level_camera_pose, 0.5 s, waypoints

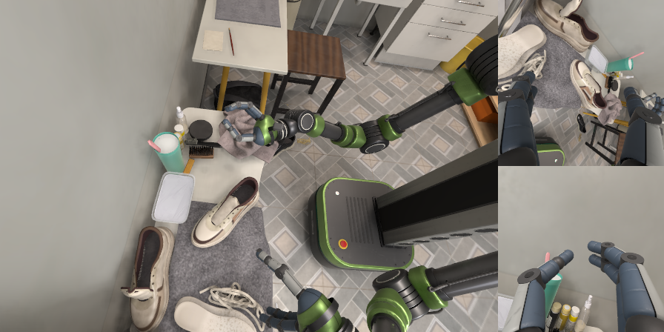R 9 508 391, -91 -42 5, 24 -41 88, 21, tips 0 -20 145, 12 18 146, -12 19 147. L 100 532 -21, -64 67 38, -18 -61 77, 126, tips 0 75 145, 12 -74 147, -12 -74 147. Camera 1400, 11 90 43, 99 -12 0
R502627348409458505524459588021t500500500i500500500m500500500 L525633245436567538482439577126t500500500i500500500m500500500

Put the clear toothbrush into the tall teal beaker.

R504627348410458505524459588021 Li500500499
